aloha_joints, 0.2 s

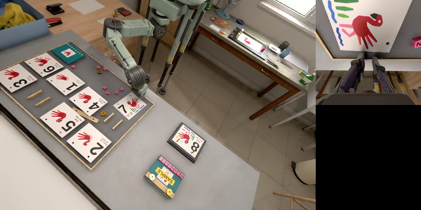R joints 20 98 -88 86 119 -101 69, 658 229 811, -38 0 -93, -1 -100 0, 20. Torso joints 548. Base. Camera 1180 486 1554, -58 -14 -80, -56 79 26
[0.343, 1.713, -1.538, 1.494, 2.070, -1.760, 1.205, 0.17, 0.548, 0.000, 0.000, 0.000]

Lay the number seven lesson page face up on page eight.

[0.341, 1.716, -1.540, 1.488, 2.064, -1.763, 1.201, 0.17, 0.548, 0.000, 0.000, 0.000]
